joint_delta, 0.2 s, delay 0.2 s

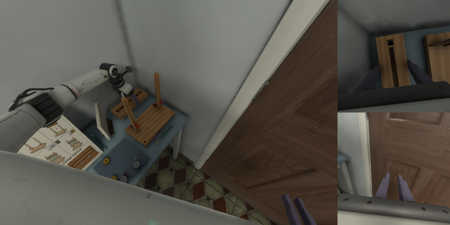R joints -60 -2 29 121 -53 27 -111, 267 -377 832, 96 -1 -29, -1 -100 0, 26. L joints 55 38 -59 49 -112 64 -16, 622 377 759, 24 -9 -97, -37 -93 0, 86. Torso joints 391. Base. Head 14 53. Camera 143 19 1352, 59 15 -80, 25 -97 0

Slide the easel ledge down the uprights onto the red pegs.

R500500500499500501500500 L561565508633510612569490 B500500500
